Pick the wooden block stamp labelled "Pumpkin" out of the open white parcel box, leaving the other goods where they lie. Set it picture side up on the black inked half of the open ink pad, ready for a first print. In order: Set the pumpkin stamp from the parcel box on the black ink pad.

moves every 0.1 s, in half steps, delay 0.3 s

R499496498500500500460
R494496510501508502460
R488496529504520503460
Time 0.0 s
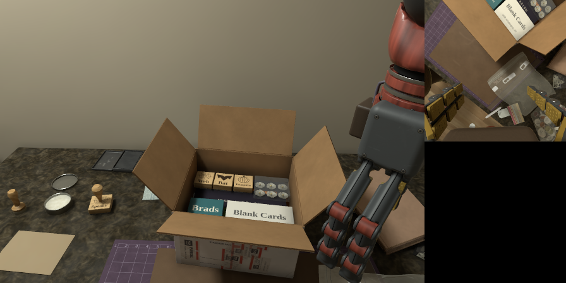C531 R545571311499600499572501569132e482444250

R483498545505530504500
R478498552505536506460
R478498552507538505460
R480496551509538504460
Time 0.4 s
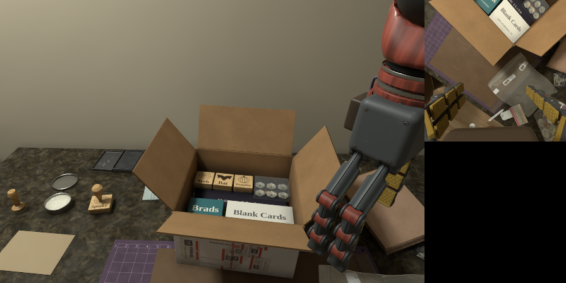C531 R543571316498600501581501559122e482446252

R480496549507538505460
R482496548507538505462
R482496548509538504500
R483496545510536502500
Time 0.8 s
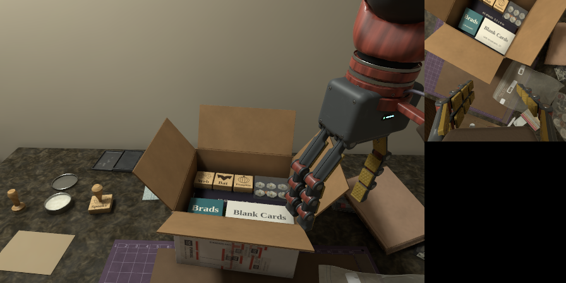C531 R539571327495600506593502537091e482447255

R482496543510536502500
R482496543510538502500
R485496544510538502500
R485496544510538502500
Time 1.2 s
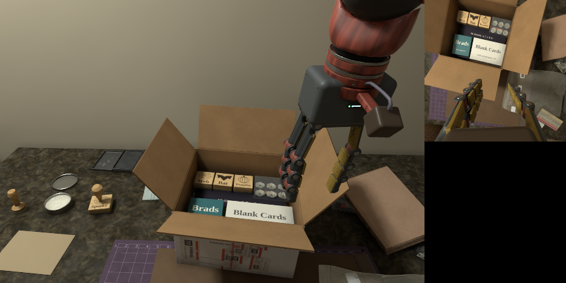C531 R535571339496599513600503506058e480449259

R484496542510538502500
R484496542509538500500
R486494541509536500500
R484496542509536500500
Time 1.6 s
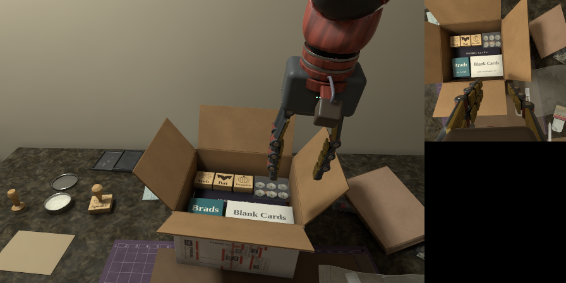C531 R531571349500598520597504478058e478449262

R486496541508538498500
R483496541507538496500
R483496541509538495500
R485502540509538495500
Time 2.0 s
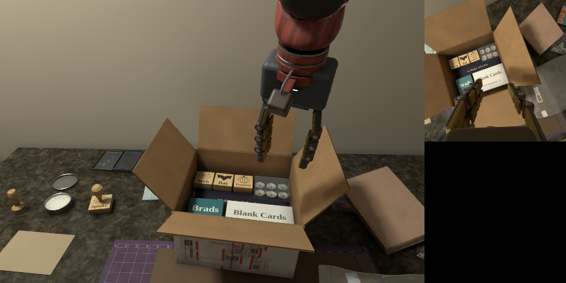C531 R528571358508597524587505452058e475450266

R486510539507538496500
R487518536507538496500
R486524534509538495500
R486526534508538494500
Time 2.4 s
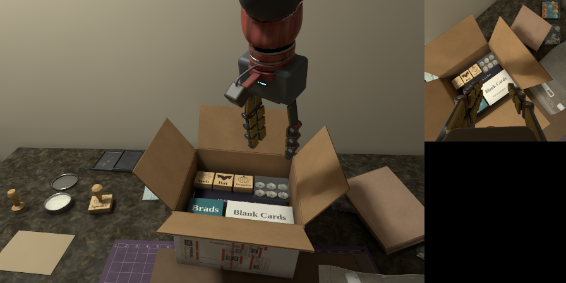C531 R526572366517595526573505432058e471451269

R487528532506538495500
R488530529506536495500
R490532528505536493500
R490532528505538493500
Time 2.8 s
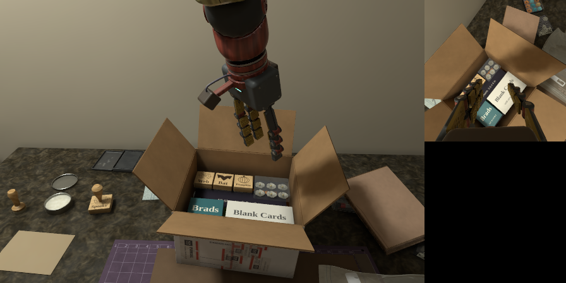C531 R523578375527593524551507414058e468456276

R488536529505538493500
R488538529503538492500
R488540529503538492500
R488540529503538492500
